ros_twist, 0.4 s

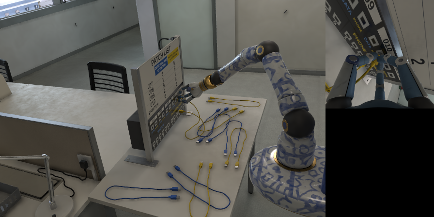R 676 -307 187, 87 9 -49, 34 -82 46, 4, tips 0 -14 145, 1 1 139, -12 8 145. Base. Camera 64 1072 938, 41 -78 -47, -91 -41 -12

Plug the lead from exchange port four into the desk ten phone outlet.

twist: {linear: {x: 0.016, y: 0.001, z: 0.001}, angular: {x: 0.00, y: 0.00, z: 0.00}}
gripper: {position: 0.006}
thumb: {thumb_x: 0.000, thumb_y: 0.000, thumb_z: 0.000}
index: {index_x: 0.000, index_y: 0.000, index_z: 0.000}
middle: {middle_x: 0.000, middle_y: 0.000, middle_z: 0.000}
cmd_vel: {linear: {x: 0.000, y: 0.000}, angular: {z: 0.000}}
